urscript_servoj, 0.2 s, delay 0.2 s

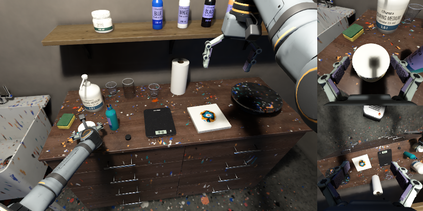R joints 109 -20 2 10 -111 8, 615 6 1371, -4 4 -100, -25 97 5, 106. L joints -2 33 81 -22 -51 -106, 518 579 950, 49 68 -54, 81 -59 0, 106. Torso joints 881. Head 21 42. Camera 133 33 1621, 69 27 -67, 36 -93 0
servoj([1.8953, -0.3466, 0.0368, 0.1739, -1.9338, 0.1324]) # right
rq_move(0) # right
servoj([-0.0340, 0.5744, 1.4148, -0.3868, -0.8881, -1.8425]) # left
rq_move(0) # left
set_torso([0.881])
set_head([0.3682, 0.7339])

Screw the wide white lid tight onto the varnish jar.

servoj([1.8380, -0.3099, 0.0051, 0.1646, -1.8733, -0.2543]) # right
servoj([0.0282, 0.4017, 1.1043, -1.2339, -0.7314, -1.2286]) # left
